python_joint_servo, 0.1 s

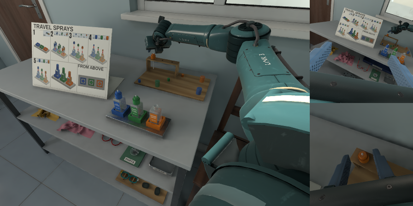R joints 103 57 -111 62 -116 42 50, 674 -561 143, 69 -37 -62, -47 -88 0, 44. L joints 5 34 54 134 -73 83 -16, 342 312 284, 71 -70 -7, -70 -71 3, 110. Torso joints 252. Base. Head -41 40. Camera 93 -56 430, 57 -50 -64, -66 -75 0
right.servo_j([1.790, 0.999, -1.944, 1.084, -2.025, 0.741, 0.865])
right.gripper.move(0.044)
left.servo_j([0.091, 0.595, 0.935, 2.346, -1.282, 1.454, -0.274])
left.gripper.move(0.110)
torso.move(0.252)
base.move(0.000, 0.000, 0.000)
head.move(-0.721, 0.699)

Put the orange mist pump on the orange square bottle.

right.servo_j([1.762, 0.979, -1.942, 1.043, -2.015, 0.715, 0.857])
left.servo_j([0.091, 0.596, 0.933, 2.345, -1.284, 1.453, -0.274])
